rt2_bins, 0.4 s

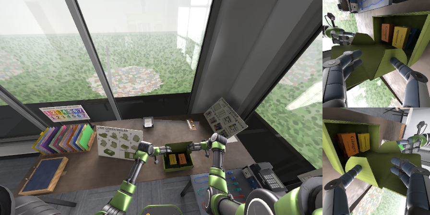R 507 -244 202, 7 84 -54, -17 55 82, 66, tips 0 -42 146, 12 42 147, -12 41 146. L 490 -51 201, 23 -81 -54, 6 57 -82, 65, tips 0 41 146, 12 -40 146, -12 -41 146. Base. Camera 116 -3 1030, 73 -2 -69, -2 -100 0

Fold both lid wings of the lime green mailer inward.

0 137 114 131 128 135 121 121 128 128 128 128 128 128 128 128 128 138 147 132 125 139 139 123 128 129 128 128 128 128 128 128 128 128 128 128
